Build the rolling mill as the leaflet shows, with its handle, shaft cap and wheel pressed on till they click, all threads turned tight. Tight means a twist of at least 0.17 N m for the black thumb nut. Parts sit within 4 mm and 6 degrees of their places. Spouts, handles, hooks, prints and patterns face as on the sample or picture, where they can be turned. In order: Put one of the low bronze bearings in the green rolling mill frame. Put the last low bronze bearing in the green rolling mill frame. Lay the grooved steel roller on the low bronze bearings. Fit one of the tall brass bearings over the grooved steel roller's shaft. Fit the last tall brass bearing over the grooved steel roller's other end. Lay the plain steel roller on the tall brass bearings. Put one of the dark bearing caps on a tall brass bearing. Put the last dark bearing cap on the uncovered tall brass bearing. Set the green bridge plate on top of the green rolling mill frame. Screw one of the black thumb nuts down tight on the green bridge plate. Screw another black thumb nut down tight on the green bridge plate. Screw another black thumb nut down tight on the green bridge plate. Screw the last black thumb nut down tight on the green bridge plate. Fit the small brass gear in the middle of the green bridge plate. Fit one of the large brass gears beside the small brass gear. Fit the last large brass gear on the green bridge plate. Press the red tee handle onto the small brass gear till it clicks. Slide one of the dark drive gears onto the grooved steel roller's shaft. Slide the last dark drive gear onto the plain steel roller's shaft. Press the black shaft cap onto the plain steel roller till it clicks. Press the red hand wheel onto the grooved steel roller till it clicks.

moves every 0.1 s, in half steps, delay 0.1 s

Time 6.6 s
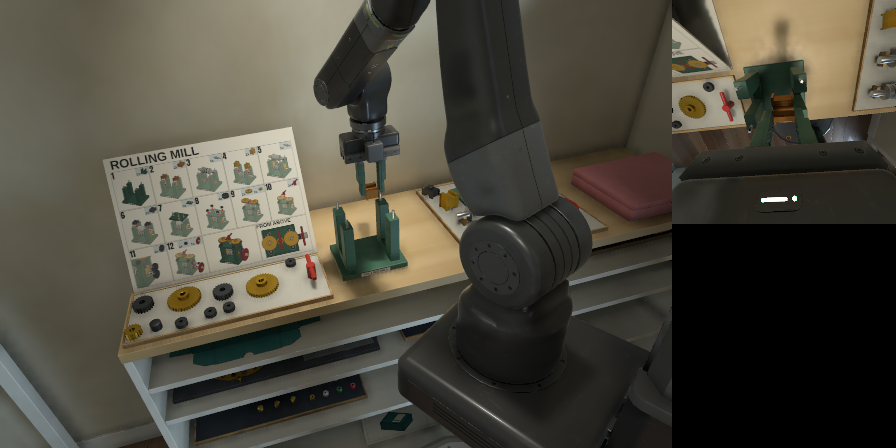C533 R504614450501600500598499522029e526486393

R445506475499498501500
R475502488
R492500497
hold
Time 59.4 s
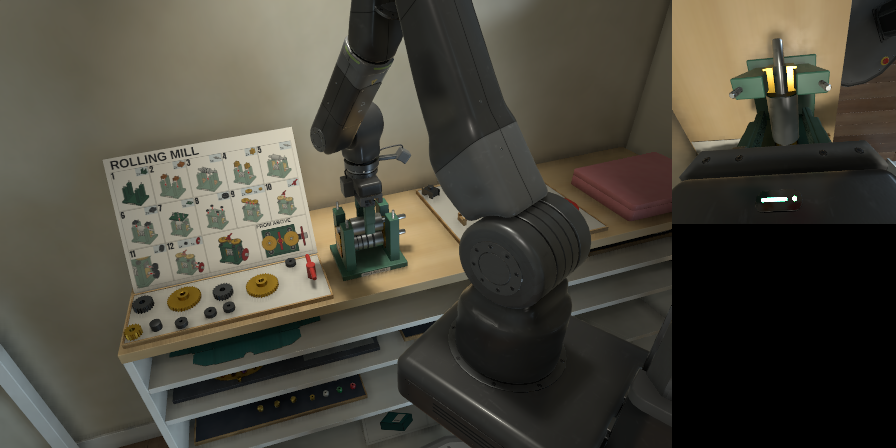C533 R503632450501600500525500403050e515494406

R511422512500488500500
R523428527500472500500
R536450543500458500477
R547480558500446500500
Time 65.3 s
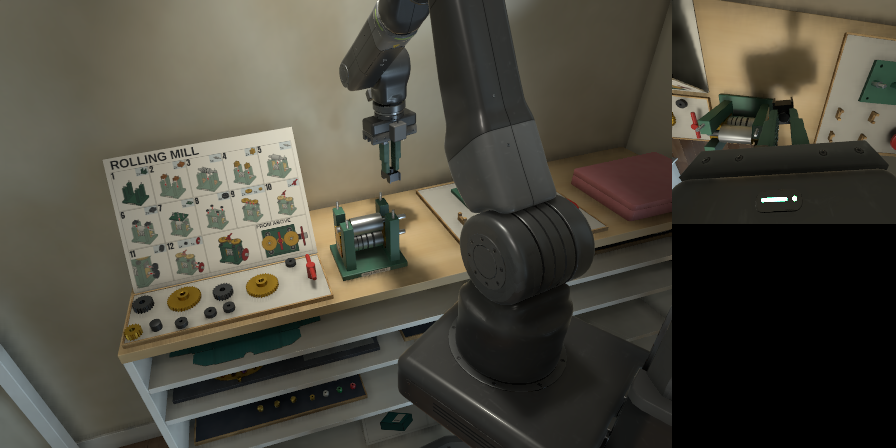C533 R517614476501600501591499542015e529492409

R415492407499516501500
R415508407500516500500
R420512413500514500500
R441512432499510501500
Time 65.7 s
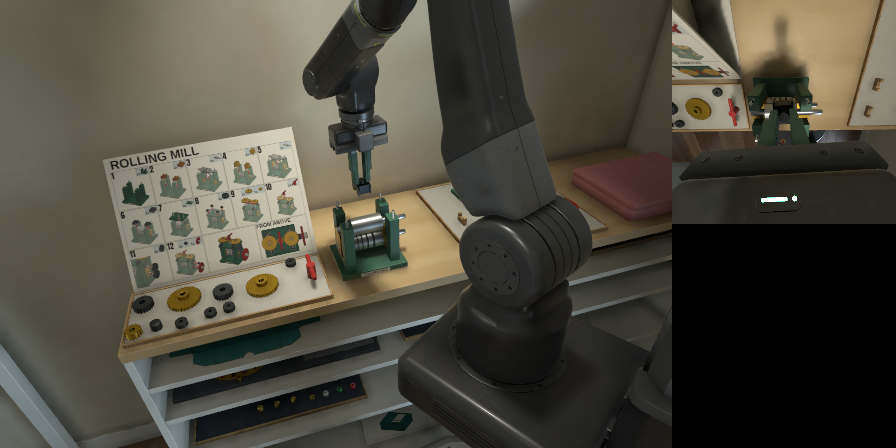C533 R500611457501600501595499530015e524487395

R462508457499508501500
R481504480
hold
hold
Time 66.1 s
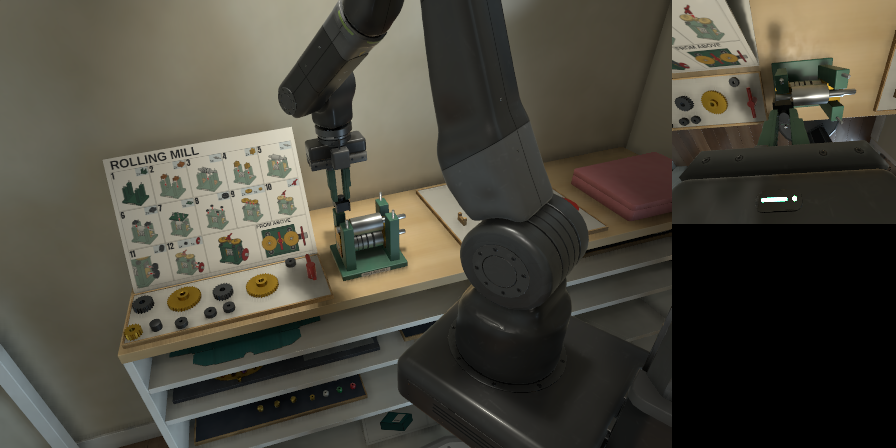C533 R490613447501600501597499525015e521487391

hold
R501498499
hold
R503498500
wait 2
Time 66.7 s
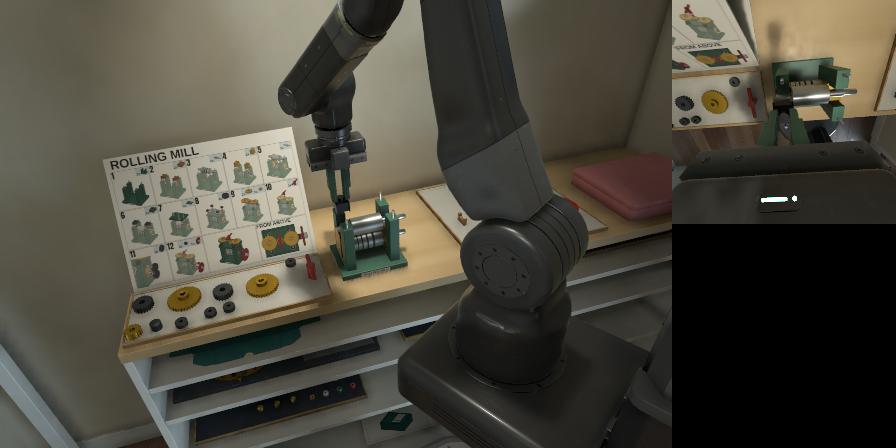C533 R490613447501600501597499525015e521487391

hold
R501502499
R501506499
R501512499
R501522499
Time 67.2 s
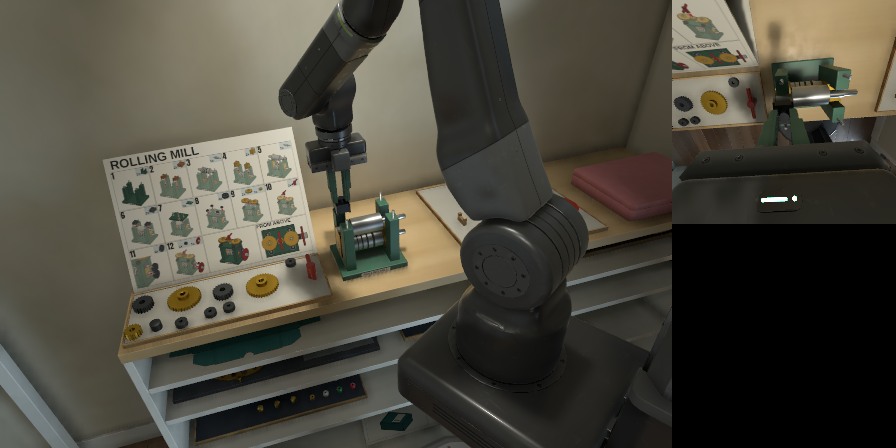C533 R490614447501600501597499525015e520487392

R501534499
R500542500
R500542500
R501536499
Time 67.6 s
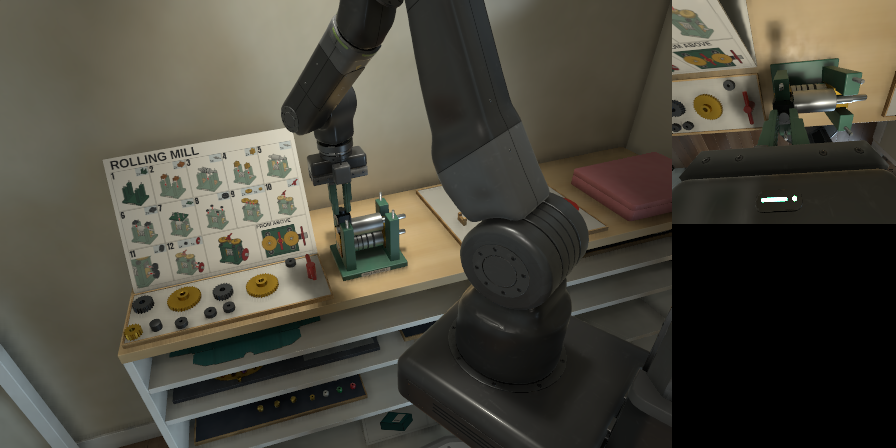C533 R490622447501600501597499525015e516490396

R503524497
R501512499
hold
R501500499
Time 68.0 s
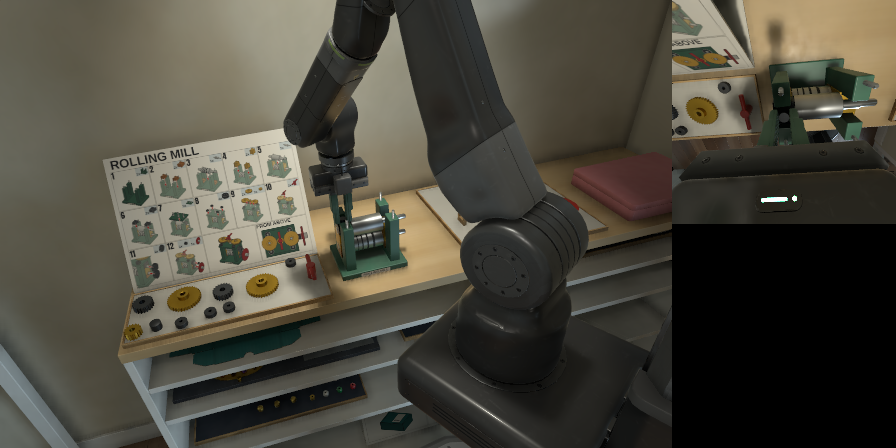C533 R490627447500600501597499525015e513492399

hold
hold
R501500499500502500510
R501500499500502500509
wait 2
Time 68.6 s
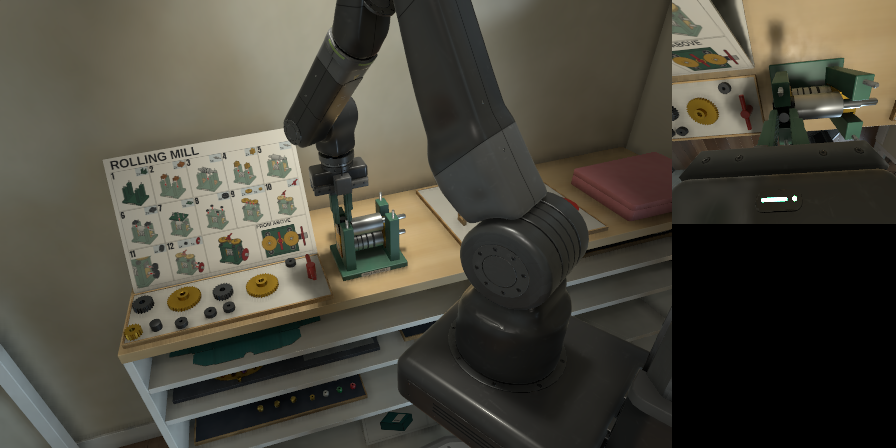C533 R490627447500600501597500524015e513492399

hold
hold
R503492500
R506476503501502501500
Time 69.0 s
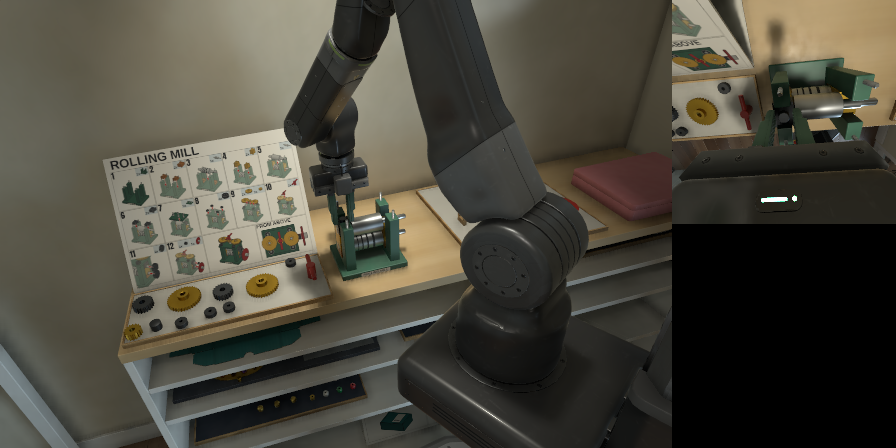C533 R491627447500600500597499524024e513492399

R522458512501506501500
R546446528501514501500
R571452546504522502500
R590472558506528503500
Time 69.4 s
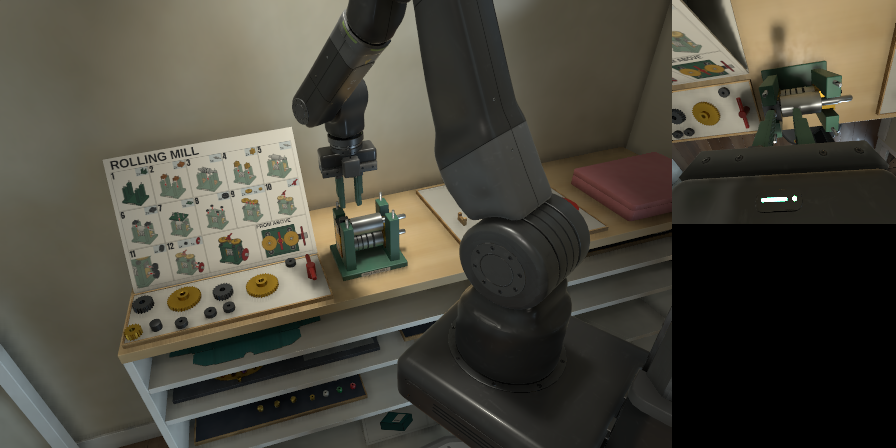C533 R497618451499600502599500517024e520489396

R603492565506532503506
R609502571506532503500
R610510572507532502500
R610516569507532502500
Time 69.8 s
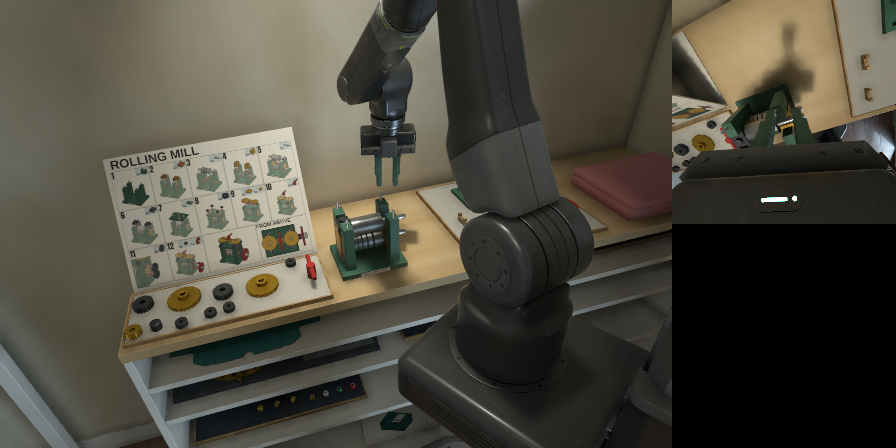C533 R519616466497600506600503494025e530488401

R610520569507532502500
R609522571507532502500
R609524571508532500500
R610526569507532499500
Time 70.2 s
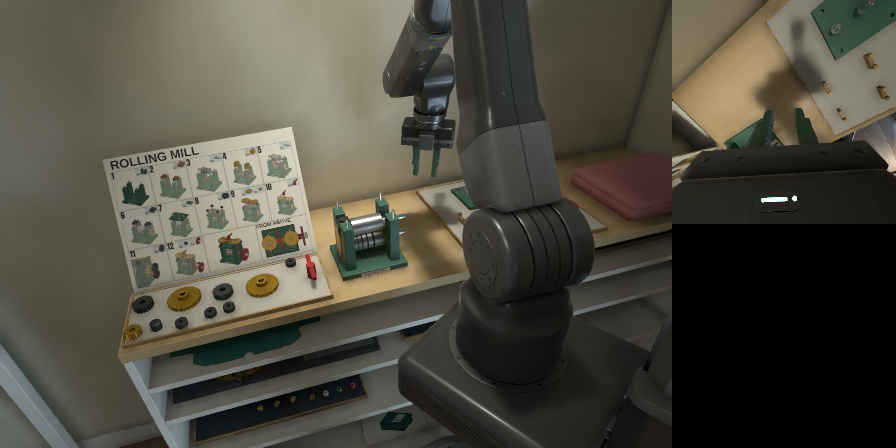C533 R543621481498599511595506471030e538492413

R610524569507534499500
R609524571507532499500
R609524571509532497500
R610524569509532497500
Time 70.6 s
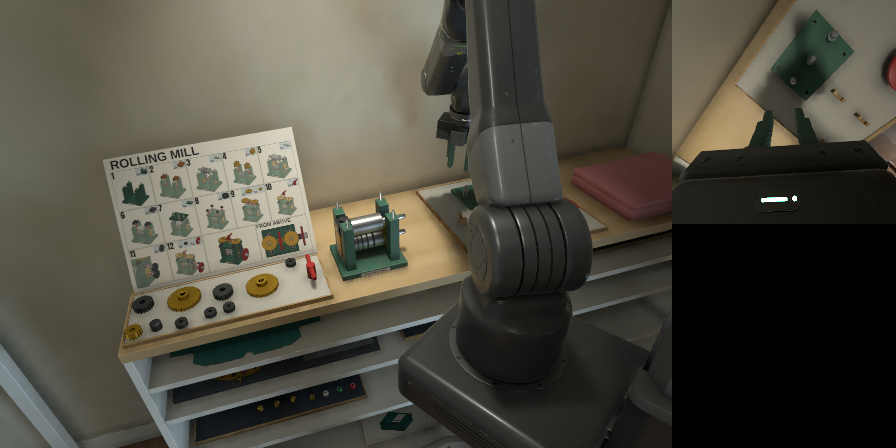C533 R566626497501599516586507449030e548499425

R610524569509532497500
R610524569507532499500
R609524568507532499500
R609522568507532496500
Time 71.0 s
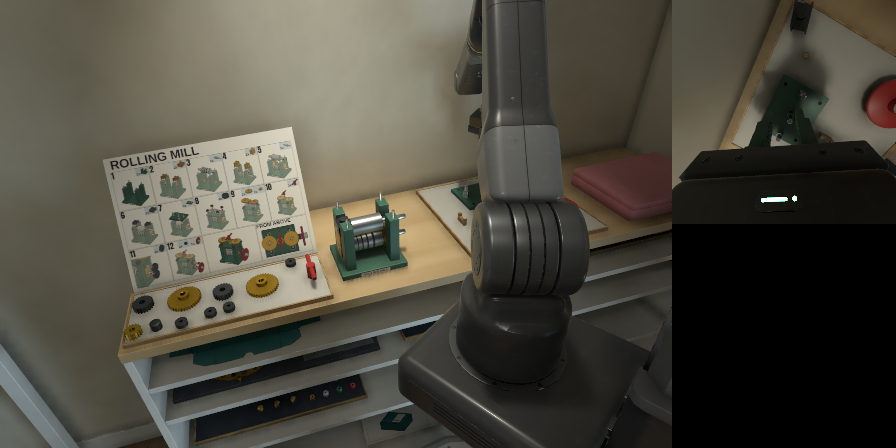C533 R590631512506598520571510430030e559509436

R606522568507532496500
R603522565507530496500
R588518555507524496500
R560512537506518497500
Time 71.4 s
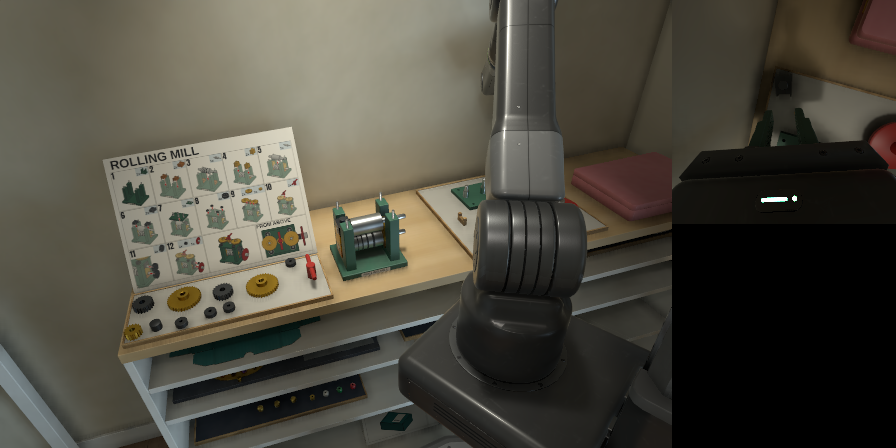C533 R613636526513597522554511417030e570522446

R532504519503510497500
R513500507
hold
hold
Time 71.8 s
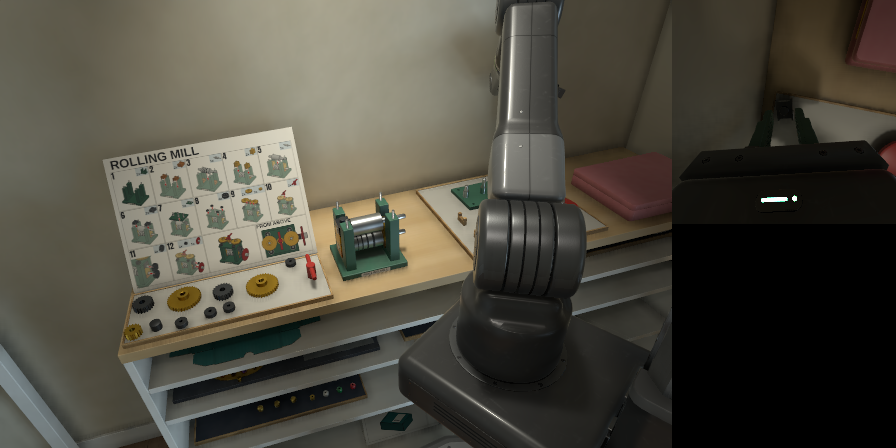C533 R619638530515596522549512413030e574529449

hold
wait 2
R496498498
hold
hold
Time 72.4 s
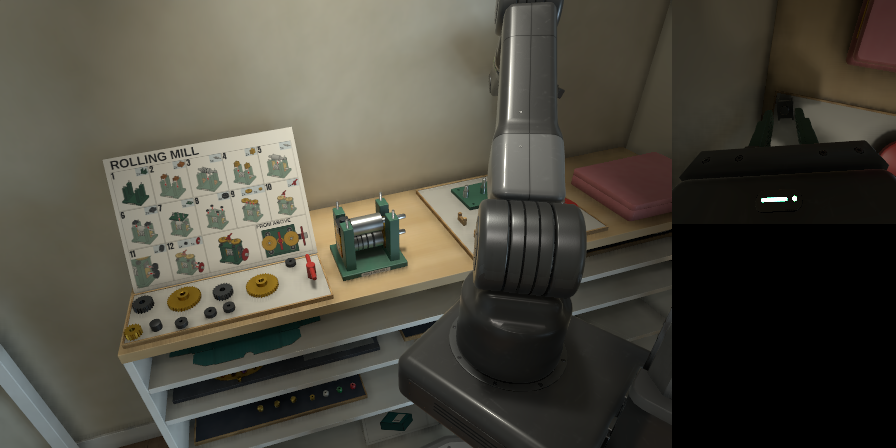C533 R619638530515596522549512414030e574529450

hold
R499510499
R499522501
R498536504
R498540504
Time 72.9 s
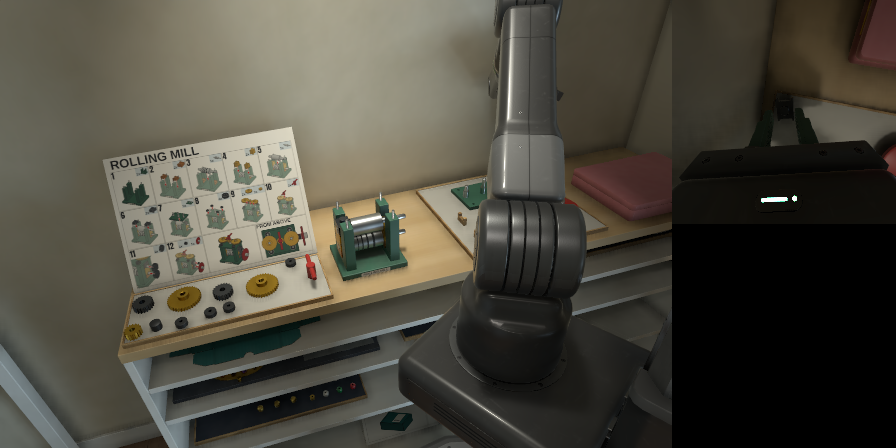C533 R618640531515596522549512414030e574530451

R499532501
R497516500
R499506499
hold
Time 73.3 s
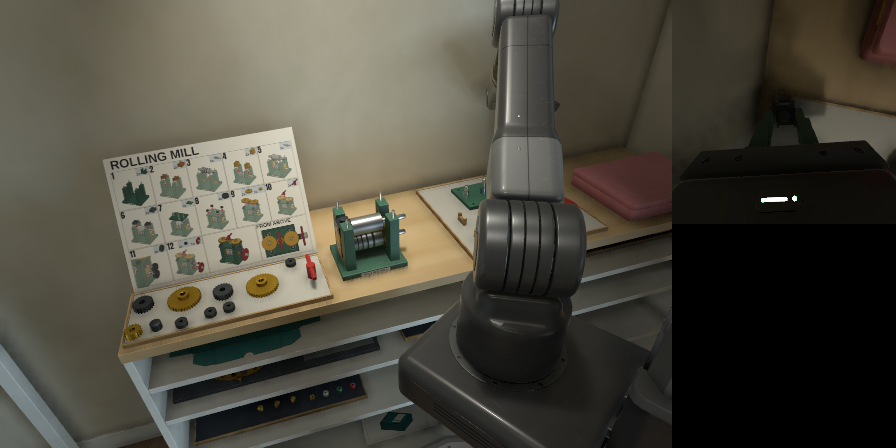C533 R618647532515596522549512414030e574535453

hold
R500498497501500501470
hold
hold
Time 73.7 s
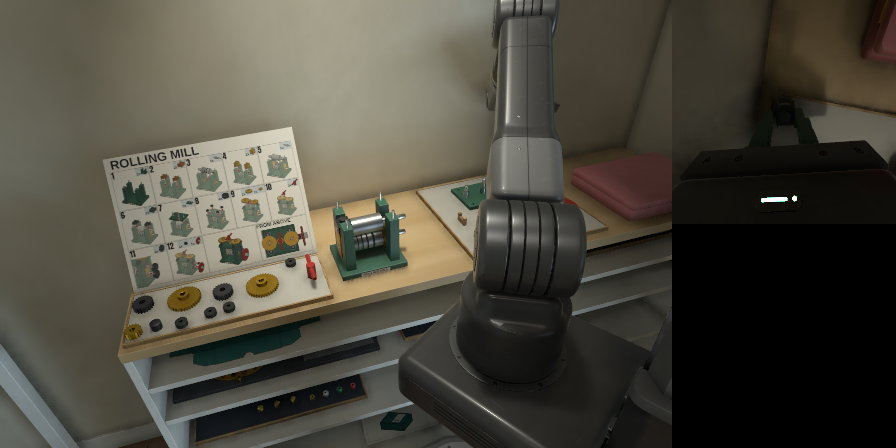C533 R618648532515596523549513414030e575535453

hold
hold
hold
R499488499
R496474496
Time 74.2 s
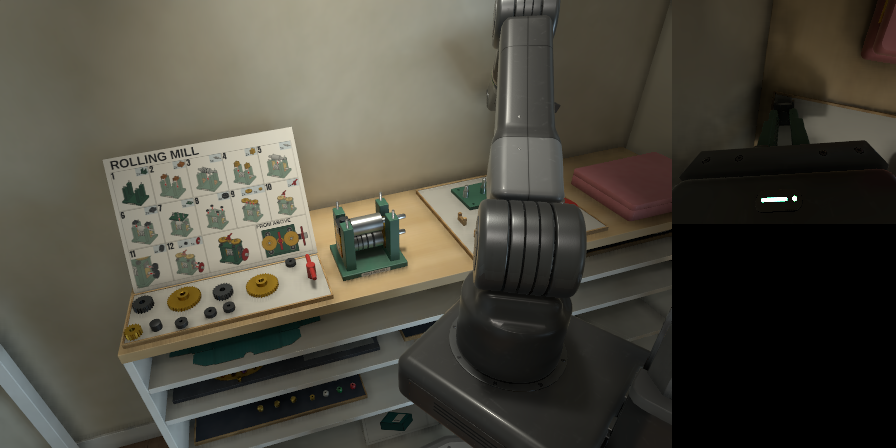C533 R618648532515596523549513414015e575535453

R479458484500494500500
R461448468500486500500
R436446450500476500500
R417452436500468500500
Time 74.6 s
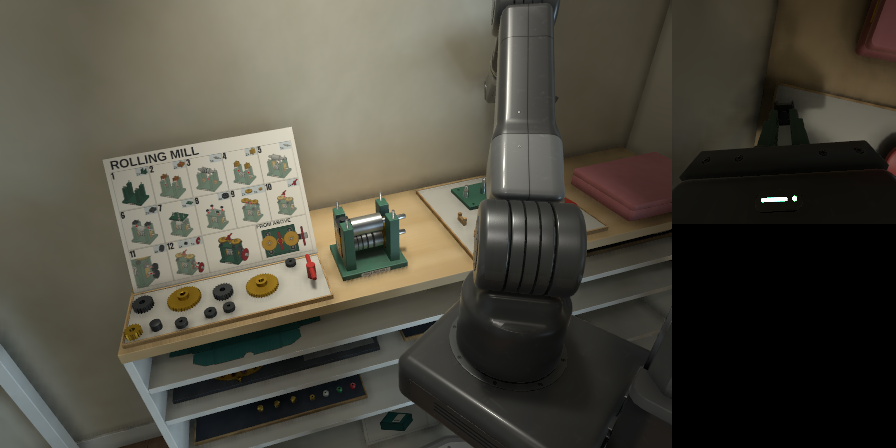C533 R614640529514596523553513416015e572527449

R404458428500466500500
R403462427500466500500
R401468425500464500500
R400470424499462501500
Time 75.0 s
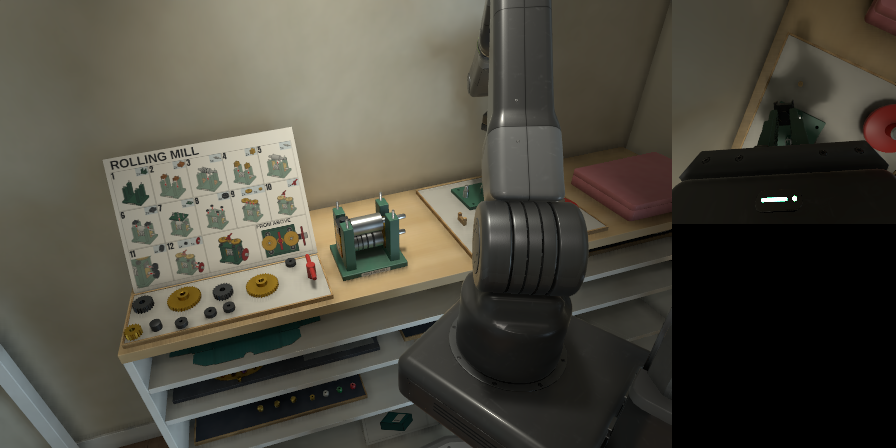C533 R597632516509596526569513429015e563511437

R399472422499464501500
R399472422499464501500
R399472422500464500500
R400470424500464500500
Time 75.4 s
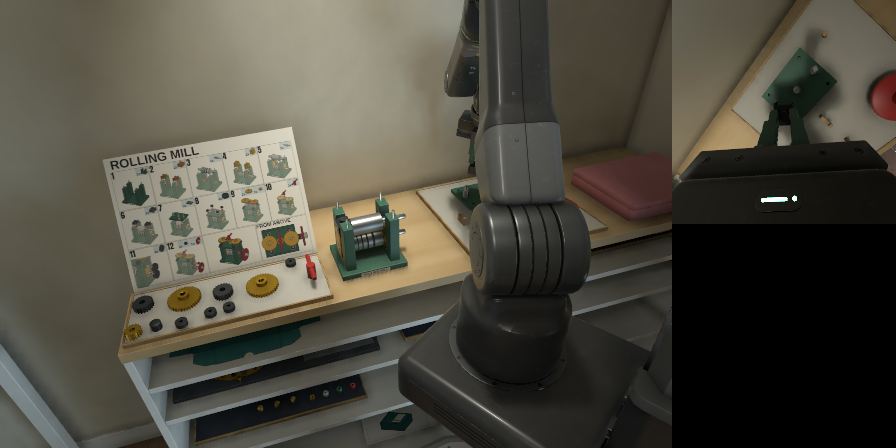C533 R573625498501596527588513453015e553499424

R400472424499464501500
R399472422499462501500
R399472422500462503500
R399470422500464503500
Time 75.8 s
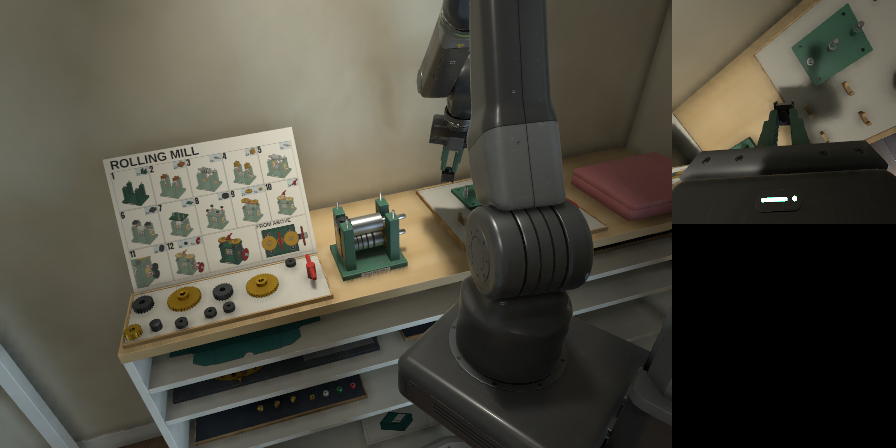C533 R554620484494596527596513475015e545490410

R399472422499464501500
R399474422500464500500
R403478424500464500500
R408484430499466501500
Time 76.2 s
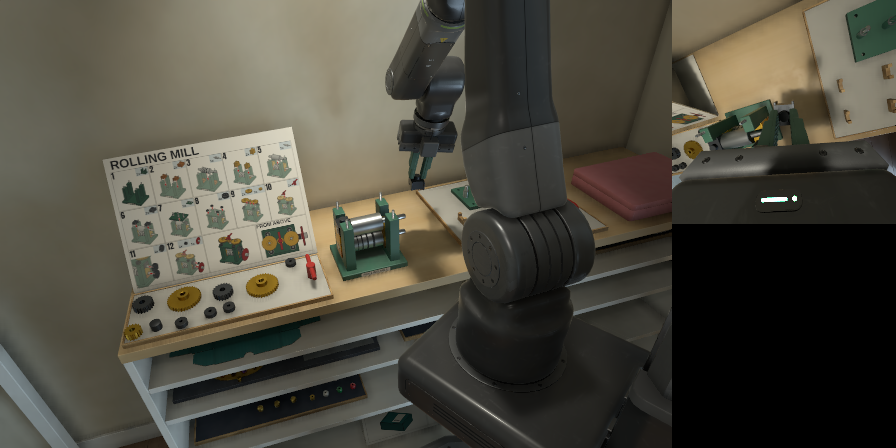C533 R533615467487596524599513502015e539484394

R431492447499474501500
R454498466499484501500
R478500485
R493500496
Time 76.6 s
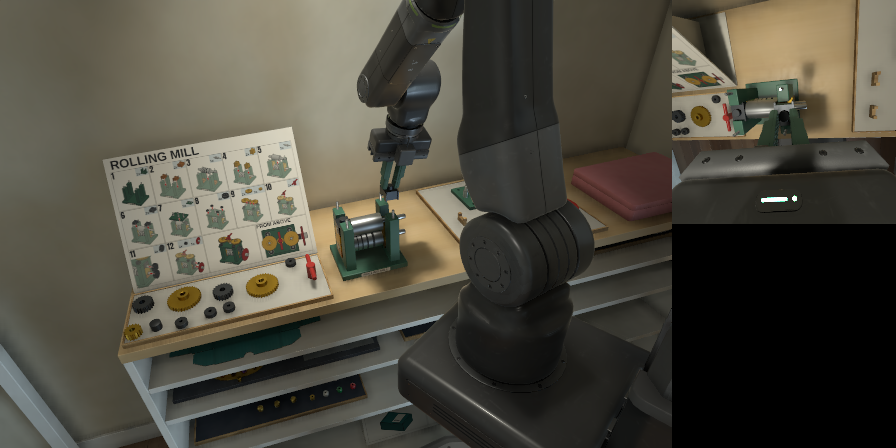C533 R516612454482596521596513523015e537482386

hold
hold
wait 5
R501502499
R501506499501498499500
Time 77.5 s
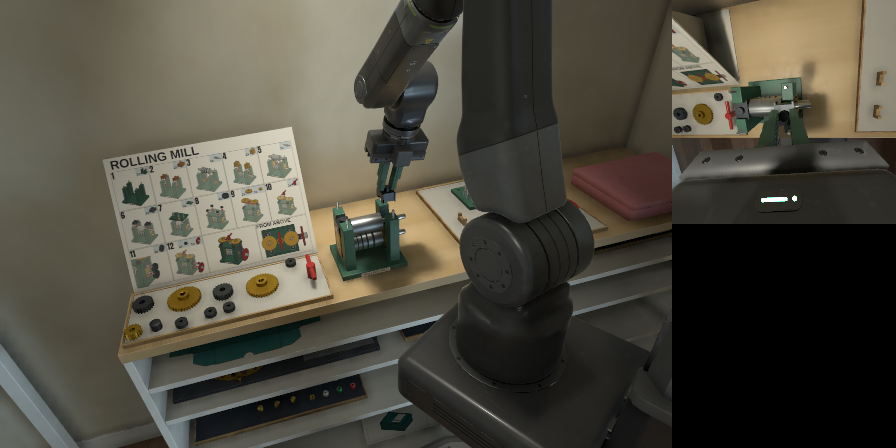C533 R515612453481596520596514525015e536482386

R500512500502498496500
R499522499503500494500
R500534497502502496500
R501542499
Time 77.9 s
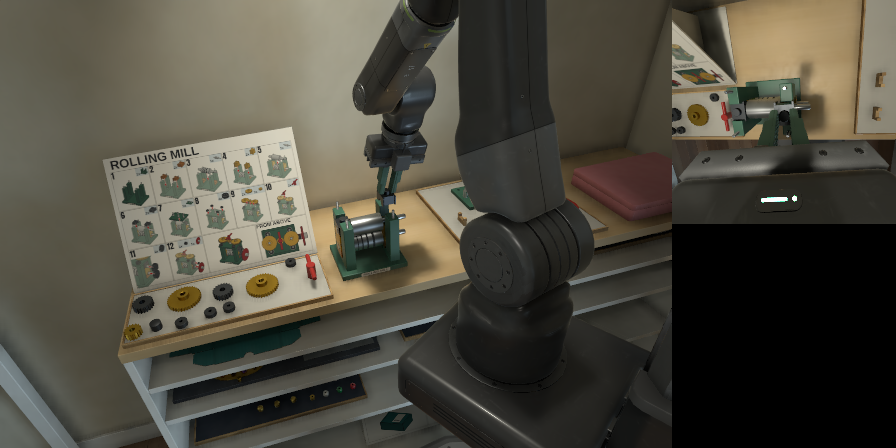C533 R515615453484596521596511526015e534483389

R500542500
R501538499
R501526499
R501514499
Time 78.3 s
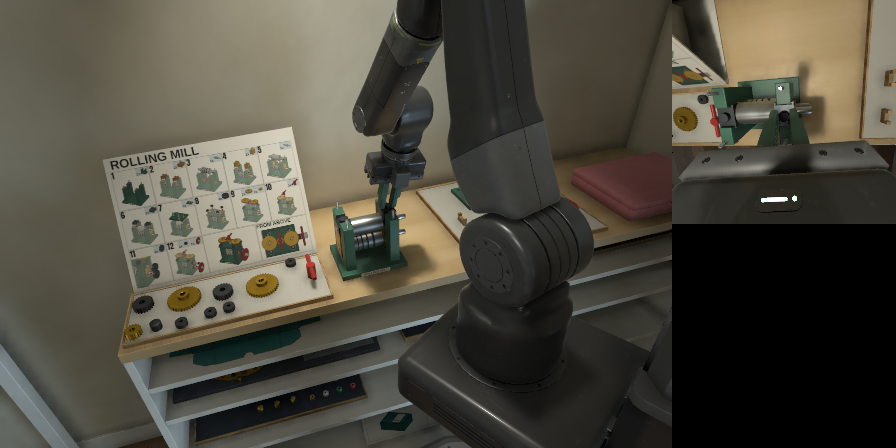C533 R515623453484596521596510525015e530486397

hold
hold
R500500497500500500510
R500500497500500500509
hold
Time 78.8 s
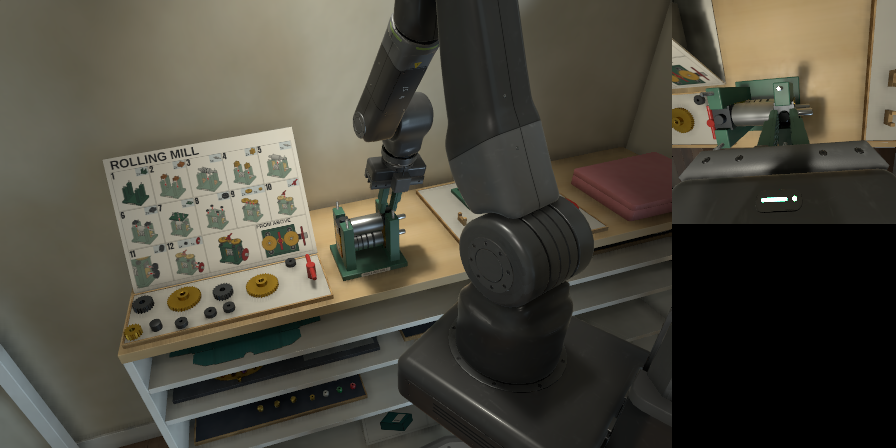C533 R515626453484596521596510525015e529487399

hold
R500498500
R504484504
R514470509499500499500
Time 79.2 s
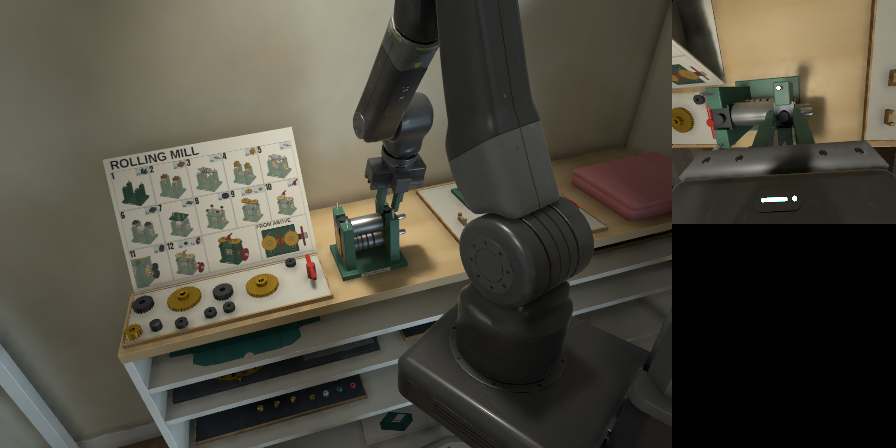C533 R515626453484596521596510525024e529487399

R538460525497500497500
R561460544496500496500
R585480563492500494500
R599506575490500493500
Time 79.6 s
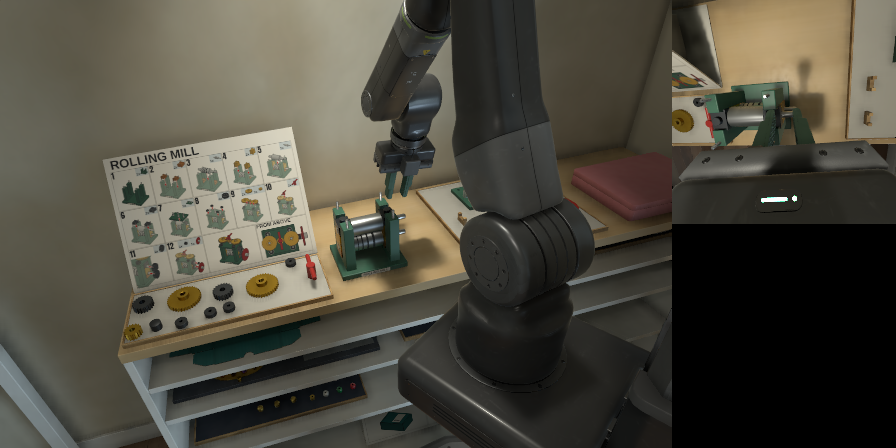C533 R522619459486597519596509525024e535485396

R605524579490500493500
R607528578490500493500
R607530578492500491500
R605530579492498491500
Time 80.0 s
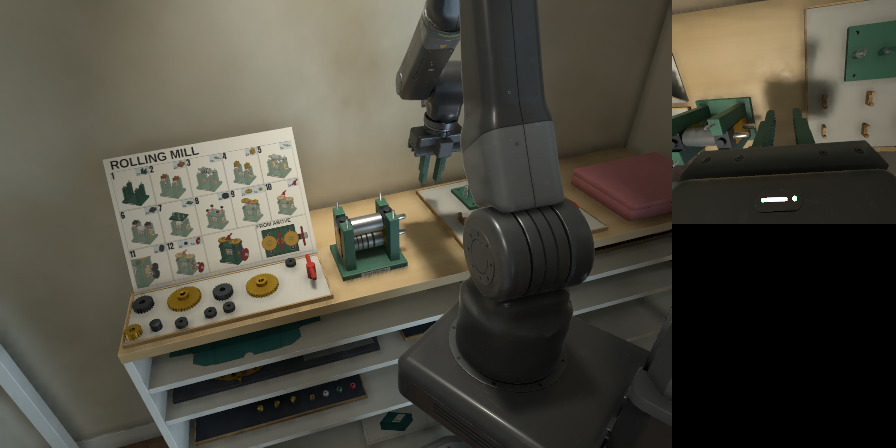C533 R544622475490599512597506525024e542491412

R605532579492498491500
R607532578492500491500
R604530575493500493500
R593526569493500493500
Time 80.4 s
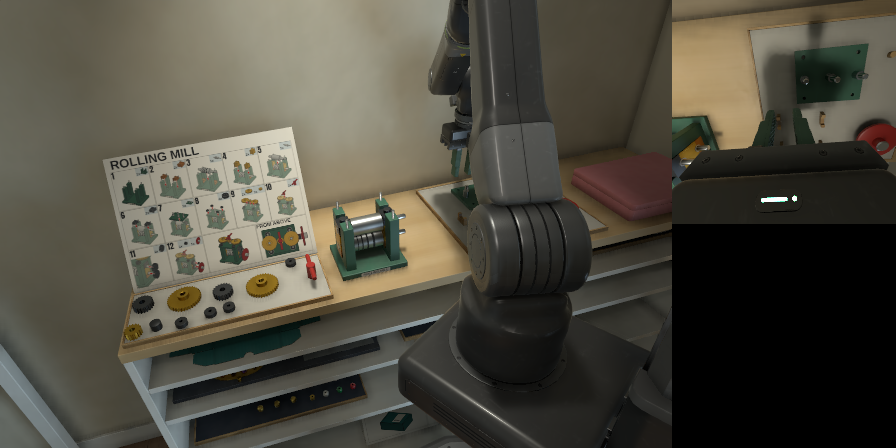C533 R567629493496600505597503525024e551502429

R571518551494500494500
R544512532
R521504513500498497500
R506500503
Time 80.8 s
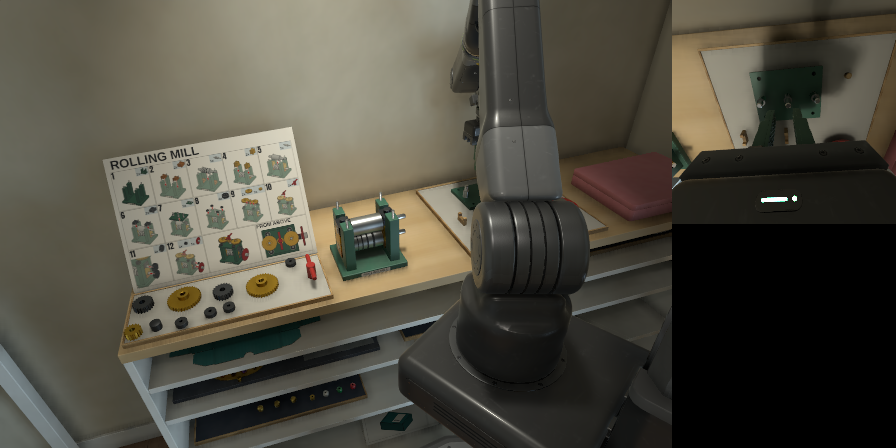C533 R583633505499600500597501525024e559512440

hold
hold
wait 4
R499498496
hold
